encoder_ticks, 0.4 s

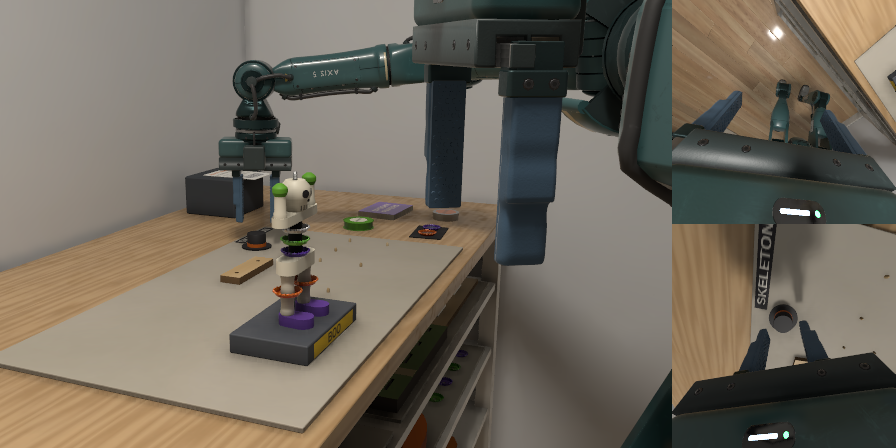R joints 83 75 -90 67 -89 83 -93, 442 -587 910, 1 1 -100, -99 10 -1, 42. L joints 105 51 -80 123 -70 103 -105, 348 182 1084, 0 0 -100, 0 -100 0, 110. Torso joints 388. Base. Camera 471 535 1165, -13 -96 -24, -99 14 0
2997,2903,1023,2805,1041,2992,993,42,3239,2628,1138,3443,1248,3216,849,110,388,0,0,2048

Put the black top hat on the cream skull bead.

2975,2893,1019,2791,1045,2965,988,42,3239,2627,1138,3442,1248,3216,849,110,388,0,0,2048
